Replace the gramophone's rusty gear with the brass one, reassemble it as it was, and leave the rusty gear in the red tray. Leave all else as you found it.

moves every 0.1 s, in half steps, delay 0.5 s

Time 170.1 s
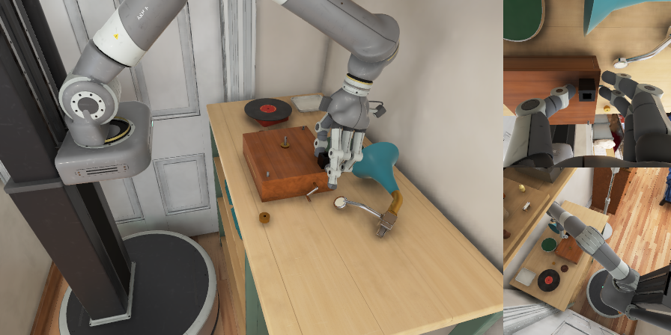C538 R548612404477597492520496402043t500466675i530534678m500532678r470615665e474508433

R500464500
R502484501
R500498500r500503497
R500502500500500500500r500503497
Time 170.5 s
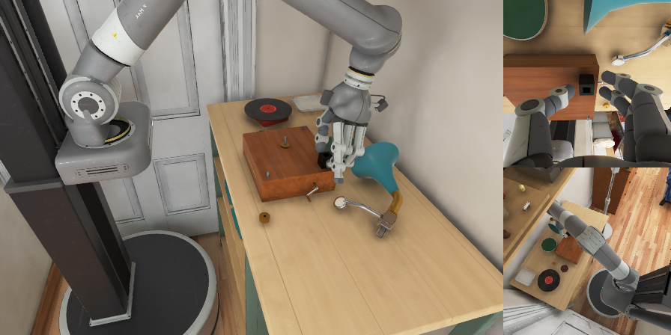C538 R548604404478597492520496402043t500466676i530533678m500532678r470623658e472506433

hold
hold
Rt500497501i500504501m500503501
Rt500483505i500523504m500517504
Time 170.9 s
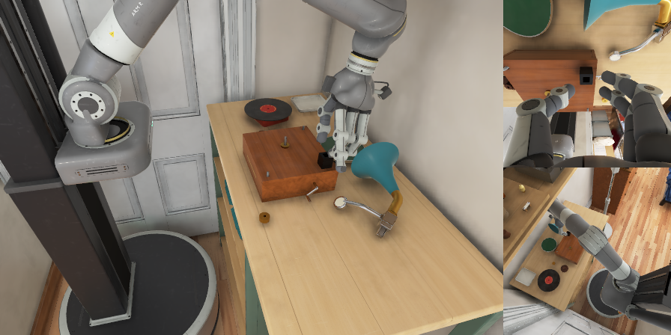C538 R548600404478597492520496402043t500466676i530533678m500532678r470622659e471505432

Rt500462505i500556500m500537504
Rt500449500i500573488m500550500
Rt500458497i500563480m500542496
Ri500535483m500526495
Rt500484495i500516489
Ri500512490
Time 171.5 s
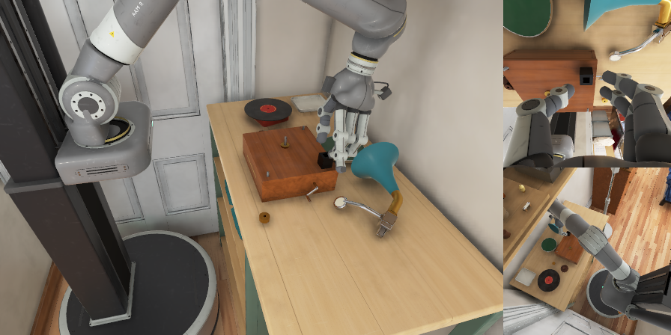C538 R548600404478597492520496402059t500458679i530545681m500541681r470622659e471505432

Rt500495498
R498498504500496500500t500507499i500506495m500492500r500503498
R497498512501488498500t500512500m500488500
R495496522501482498500m500489499
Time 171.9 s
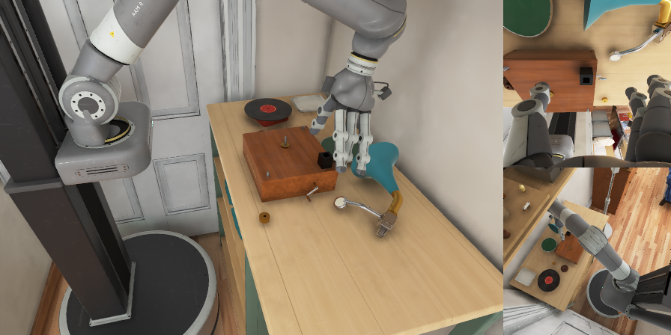C538 R548600404478597492520496402152t500412678i530616664m500589678r470622659e471505432

R494494528503476499500t500509499m500490499
R494494532503470497500t500507499m500489500
R493496534502468496500t500507499m500488500
R492494538502466496500t500507499m500488500
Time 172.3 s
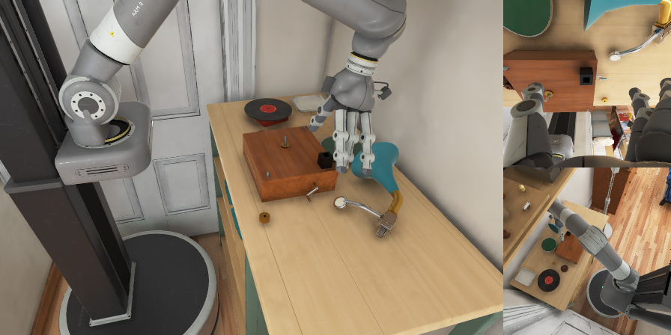C538 R548600405478597491524496403145t500414677i530624657m500583679r470623658e470504433

R492494538503466497500t500507500m500488500
R491494535503466497500t500507500m500488500
R491494535503466497500t500508500m500488500
R492496538503466497500t500509500m500488500
